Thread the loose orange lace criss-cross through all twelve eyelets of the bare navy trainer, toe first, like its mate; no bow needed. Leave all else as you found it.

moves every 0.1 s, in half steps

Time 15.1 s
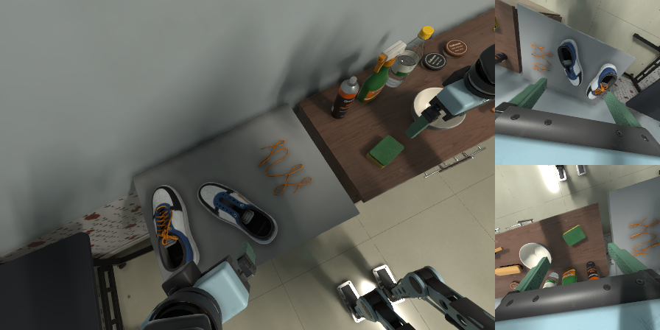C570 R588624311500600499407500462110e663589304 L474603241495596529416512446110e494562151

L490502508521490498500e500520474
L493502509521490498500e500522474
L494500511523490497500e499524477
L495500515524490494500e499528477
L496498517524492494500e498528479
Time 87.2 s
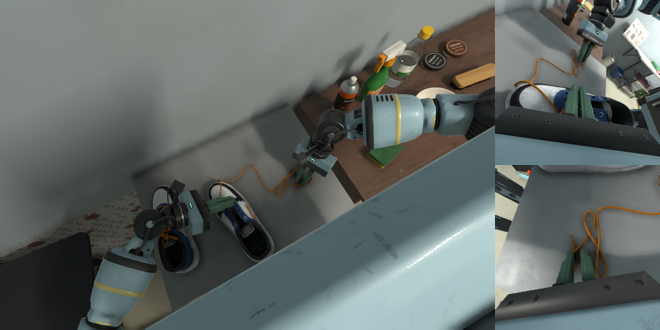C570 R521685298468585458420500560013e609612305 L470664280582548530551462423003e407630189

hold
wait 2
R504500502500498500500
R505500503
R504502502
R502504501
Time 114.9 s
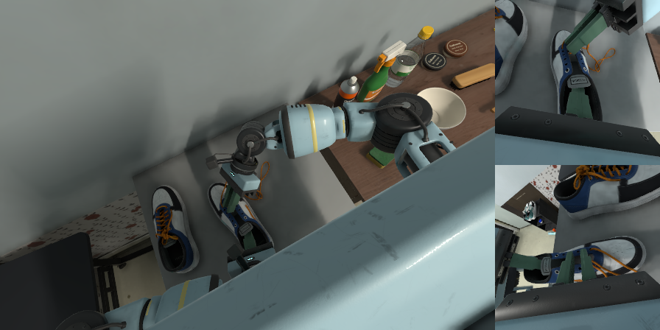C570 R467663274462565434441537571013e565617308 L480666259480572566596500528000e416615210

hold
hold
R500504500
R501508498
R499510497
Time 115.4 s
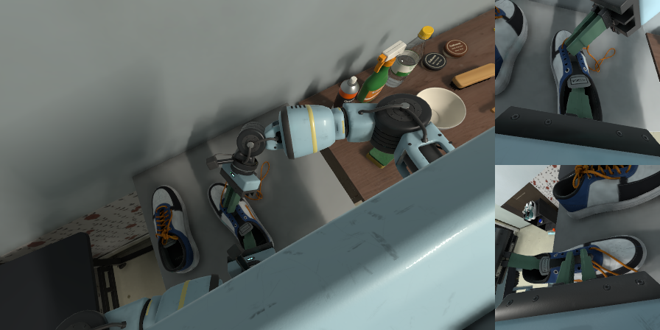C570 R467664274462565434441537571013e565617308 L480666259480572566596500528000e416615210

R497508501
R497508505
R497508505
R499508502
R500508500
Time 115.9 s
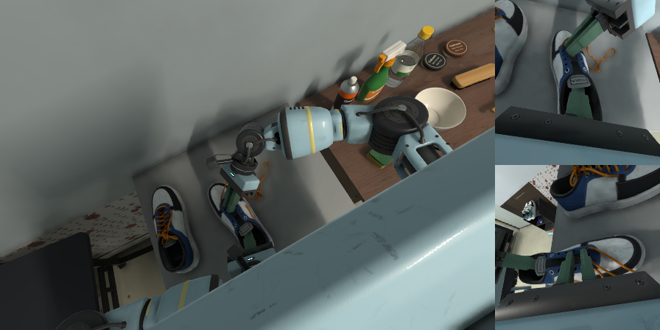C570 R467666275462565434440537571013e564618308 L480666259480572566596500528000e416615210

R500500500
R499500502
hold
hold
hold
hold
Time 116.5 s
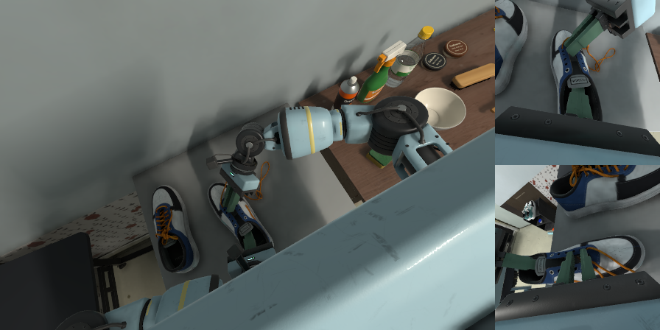C570 R467666275462565434441537571013e564618308 L480666259480572566596500528000e416615210

hold
R500502500
R501504498
R502506496
R502506496
R500500500
hold
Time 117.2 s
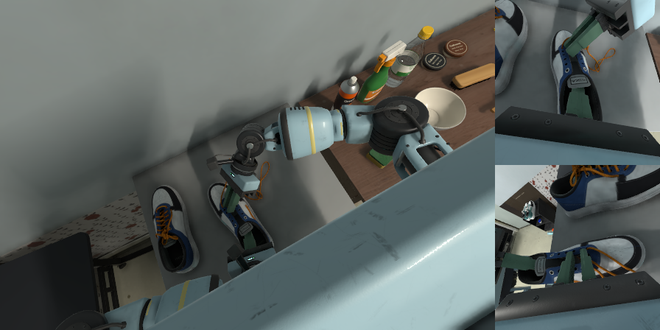C570 R467666275461565434440537571013e564618308 L480666259480572566596500528000e416615210

R500500500
hold
hold
hold
R501500498
R502500496498502499500
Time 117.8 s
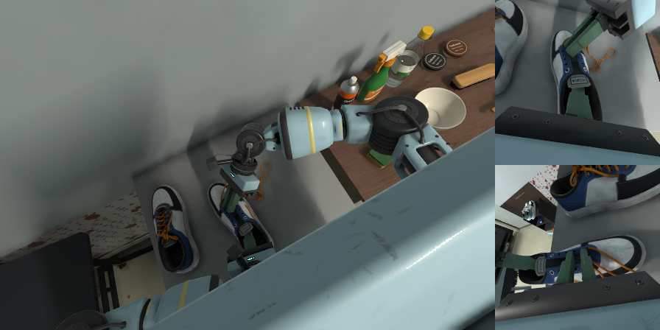C570 R467666275462565434441537571013e564618308 L480666259480572566596500528000e416615210

R503502495
R503504495
R503508495
R500500500500500500500 L500500500
R501498498
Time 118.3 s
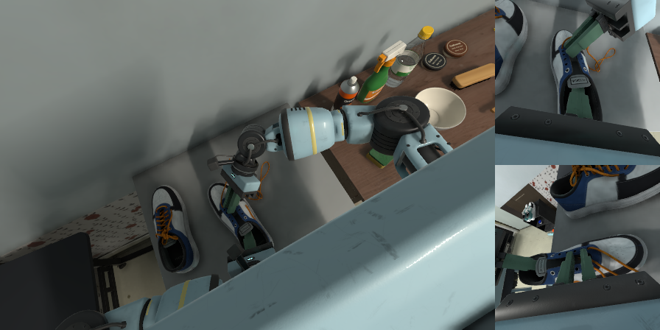C570 R467666274461564434441537572013e565618308 L480666259480572566596500528000e416615210

hold
hold
hold
hold
hold
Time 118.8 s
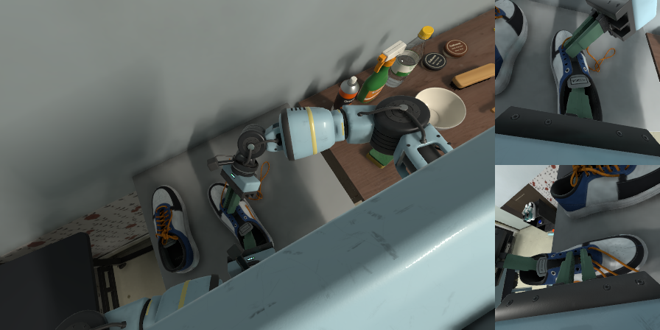C570 R467666274461565434441538572013e565618308 L480666259480572566596500528000e416615210

R501502498500498500500
R500504500
R502506501
R503508499
R501510498
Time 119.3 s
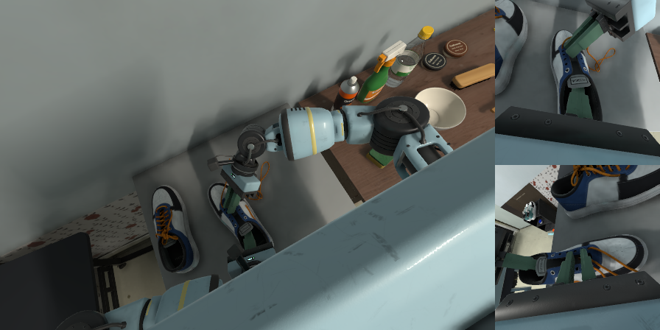C570 R467666274461564434441537571013e565619308 L480666259480572566596500528000e416615210

R499500502
R499500502
hold
hold
hold
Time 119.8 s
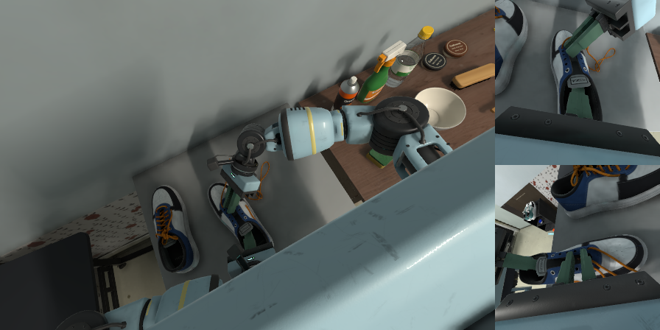C570 R467666274461564434441537571013e565619308 L480666259480572566596500528000e416615210

hold
R498504504
R498506504500500500496
R498506504
hold
R500504500
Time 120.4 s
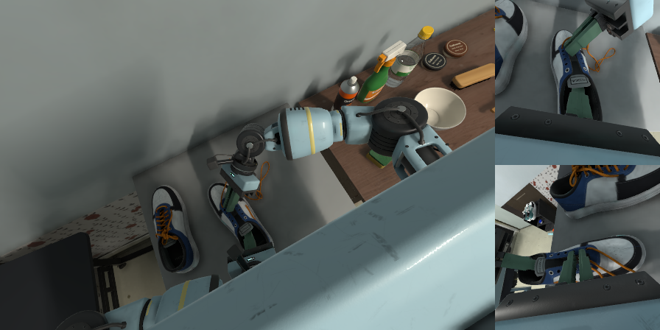C570 R467666275461564434441537571008e564619308 L480666259480572566596500528000e416615210

hold
hold
R500506500501500498495
hold
R500506500499500497495
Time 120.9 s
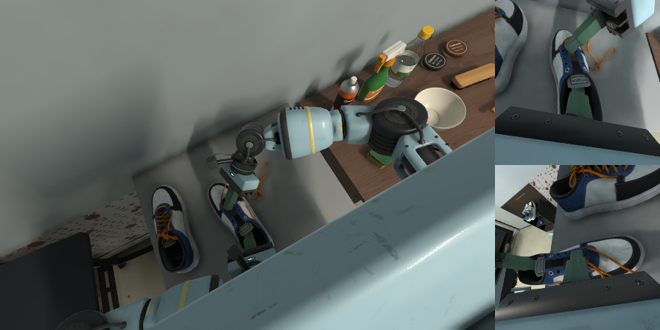C570 R466666275461564434441537571000e564619308 L480666259480572566596500528000e416615210

hold
hold
hold
hold
hold
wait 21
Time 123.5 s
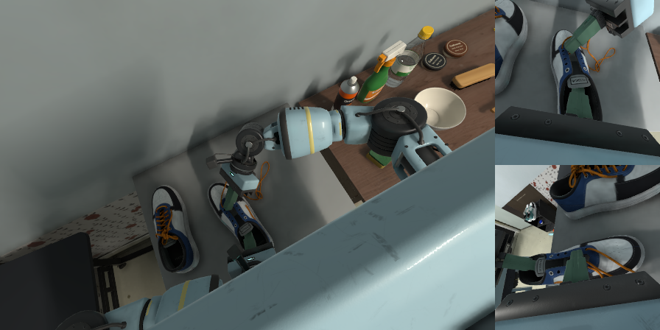C570 R466666275461564434441538571000e564619308 L480666259480572566596500528000e416615210

R501508498503498499526
R499500502
R497494505
R495488511
R497488514
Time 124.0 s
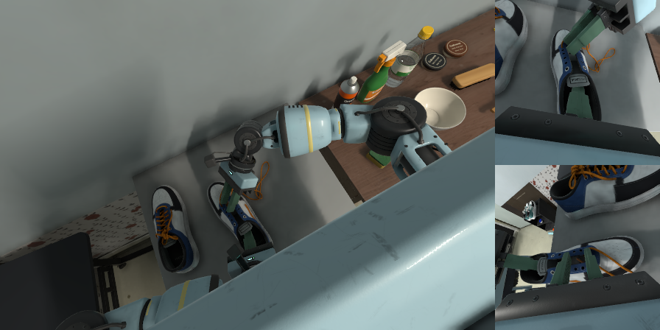C570 R466665276462565434441538571026e563618308 L480666259480572566596500528000e416615210

R501490516
R502494517
hold
hold
hold
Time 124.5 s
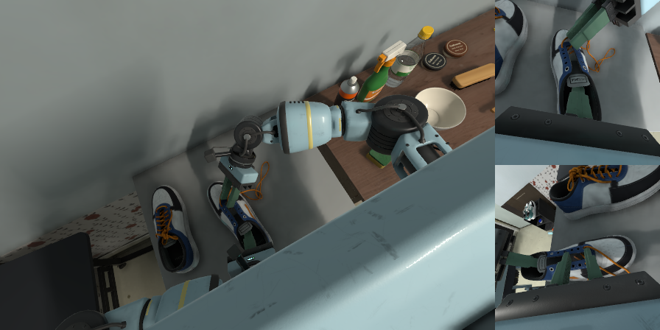C570 R466663279462565434441538571026e563617308 L480666259480572566596500528000e416615210

hold
hold
hold
hold
R499502493498500499487
R500504487
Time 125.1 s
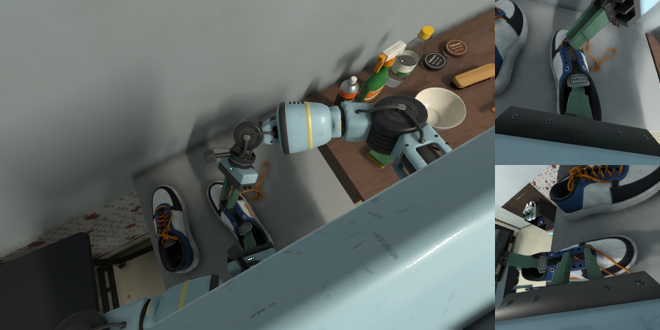C570 R466663278462565434441538571019e563617308 L480666259480572566596500528000e416615210

R501504485
R500504487
hold
R499502497500502500500
hold
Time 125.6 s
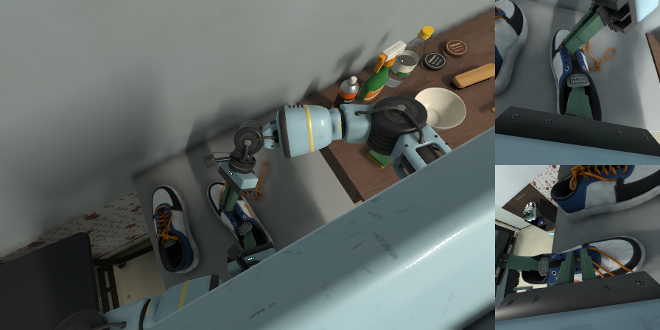C570 R466664276462565434441538571013e564618308 L480666259480572566596500528000e416615210

hold
hold
R501504498
R501508498
R502510496
R502508496
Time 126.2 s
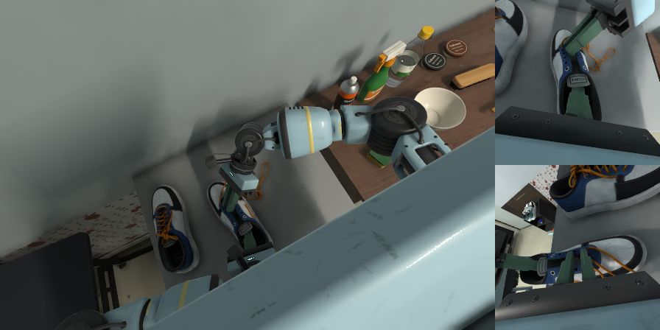C570 R466665275462565434441538571013e564619308 L480666259480572566596500528000e416615210

R501508498
R501508498
R500500500
hold
hold
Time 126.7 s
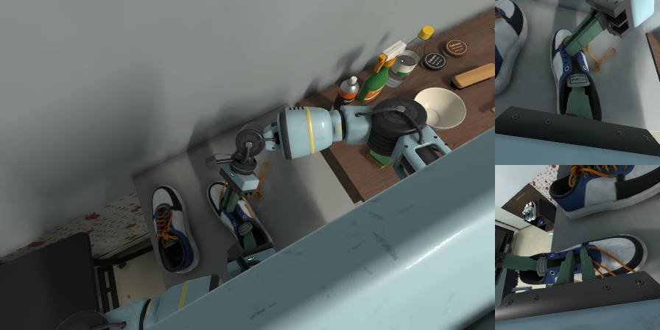C570 R466666275462564434441538571013e564619308 L480666259480572566596500528000e416615210

hold
hold
hold
hold
R500502500500500500496
R500504500
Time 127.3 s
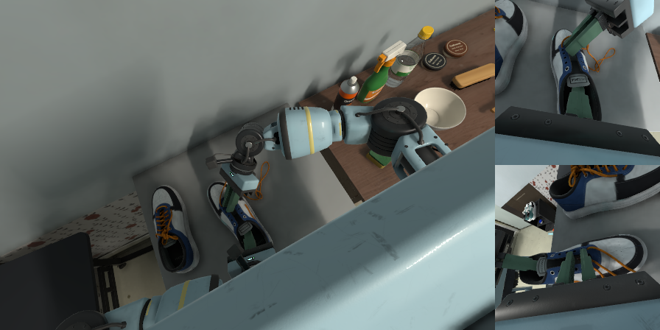C570 R466666275462564434441538571013e564619308 L480666259480572566596500528000e416615210

hold
hold
hold
hold
R501504498500500500492
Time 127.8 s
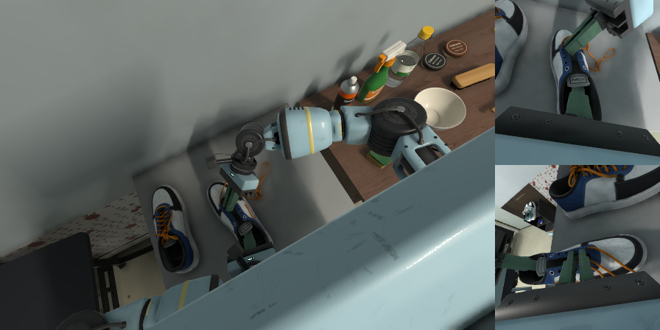C570 R466666275461564434441538571008e564619308 L480666259480572566596500528000e416615210

hold
R504506497501500498500
hold
hold
R501506498
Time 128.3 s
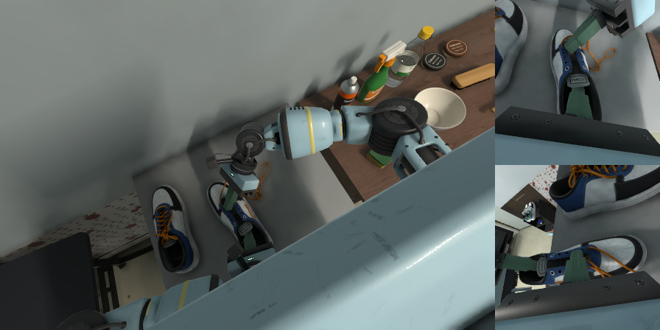C570 R466666275461564434441538572000e564619308 L480666259480572566596500528000e416615210

hold
hold
hold
hold
hold
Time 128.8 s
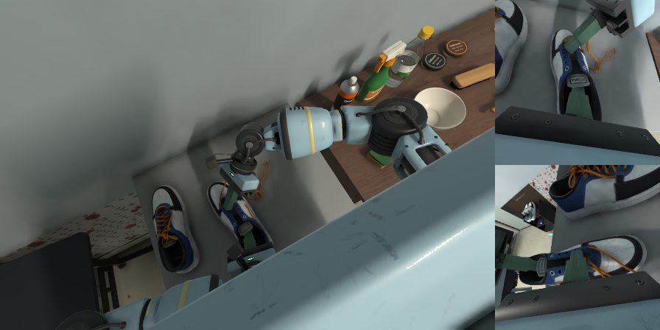C570 R466666275461564434441538572000e564619308 L480666259480572566596500528000e416615210

hold
hold
R502504496
R503502495
R503502495
R503502495
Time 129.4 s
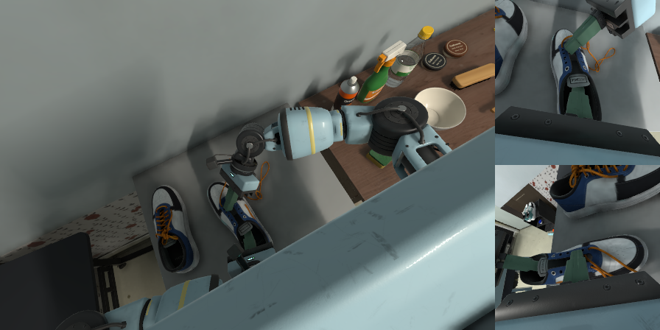C570 R467665275461565434441538572000e564619308 L480666259480572566596500528000e416615210

R504502493
R504500493
hold
hold
R500502496
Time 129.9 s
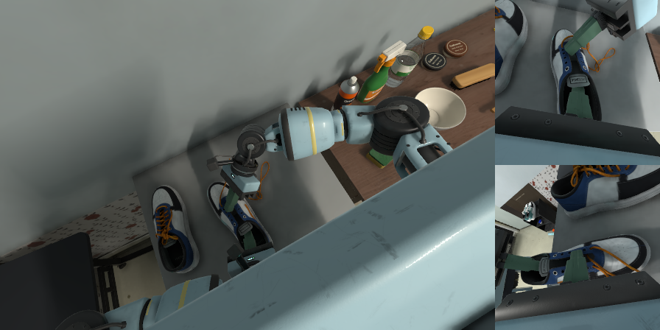C570 R467665274461565434442538572000e565618308 L480666259480572566596500528000e416615210

hold
hold
hold
R499494502500500500526
R496488507
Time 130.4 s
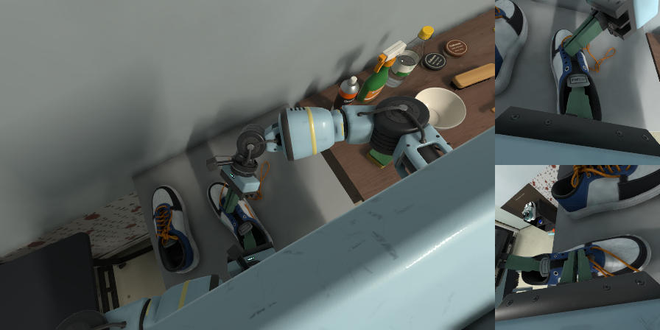C570 R467665274461565434442538572012e565618308 L480666259480572566596500529000e416615210

R495486513502502501500
R496490516
R499494520
R498496521
hold
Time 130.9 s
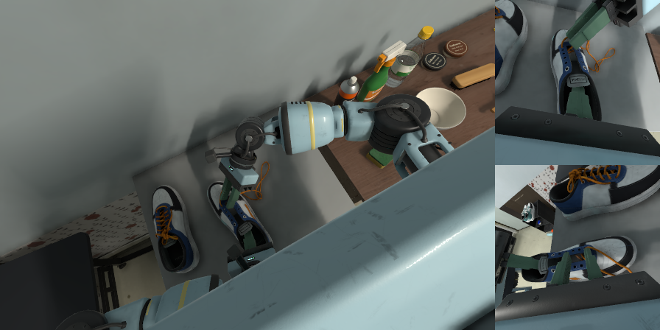C570 R466663279461565435442537573026e565617308 L480666259480572566596500528000e416615210

R500498504
hold
hold
R500488500500500500490 L503512495
R500476500500498500500 L507520490
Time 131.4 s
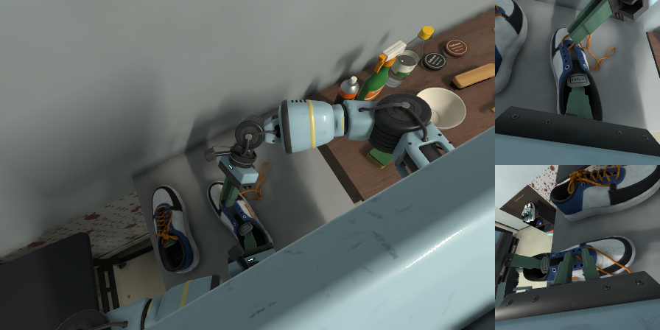C570 R466661279461565435442537572016e565617308 L481668258480572566596500528000e416616210

R500480500504486502500 L513514484
R503494499509474505500 L514500482
R504502502511468505500 L509488487
R504502505511466505500 L505480494
R504502506512466504500 L501474498
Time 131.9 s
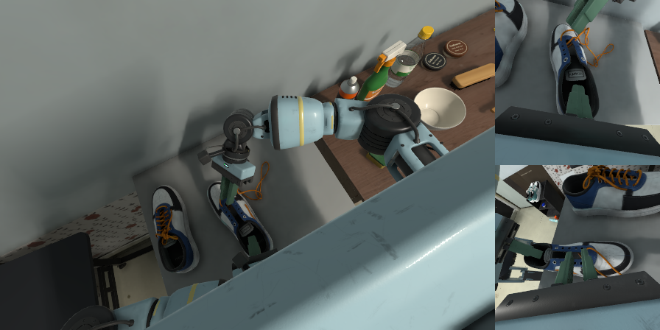C570 R467659279474569432424529558016e559615307 L483666255480572566596500528000e418618211

R503504508512466504500 L498472504
R503506511511468505500 L492474512
R503506513511468505500 L486480518e488472496
R502506514512468504500 L484498523e488484492
R501506516512466504500 L485516521
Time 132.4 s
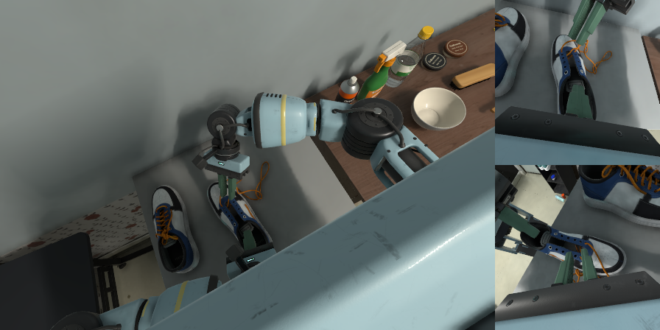C570 R468660282490574434410521537016e549613304 L481661259480572566596500528000e416613210

R502508519512466504500 L490526511
R501510521513468505500 L499528502
R501512521512468506500 L505530496
R501510521511468505500 L506528492
R500506513506480501500 L505518494
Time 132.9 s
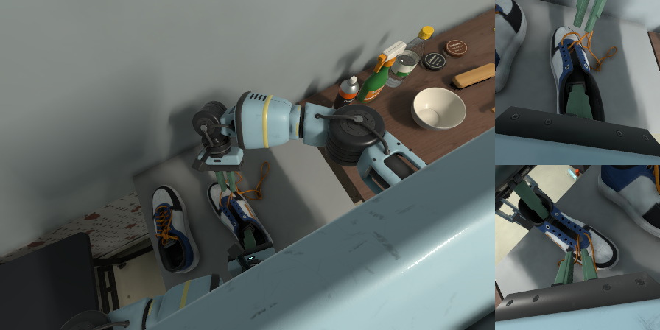C570 R468663288505581441401513510016e540611300 L480669259480572566596500528000e416618209

R499502506
hold
hold
R501510494502500501500
R504520488504500502500
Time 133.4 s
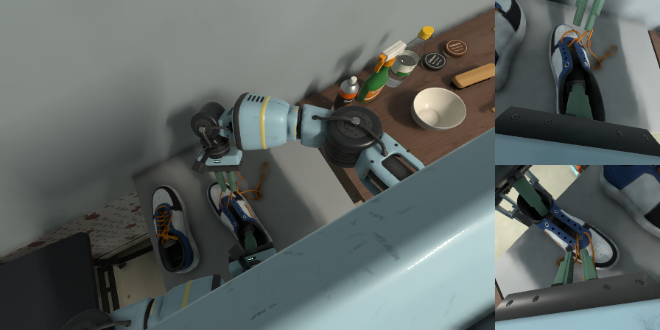C570 R468665288507582443401513507016e538611300 L480670259480572566596500528000e416618209

R504522488
R504516493
R502510496
hold
hold
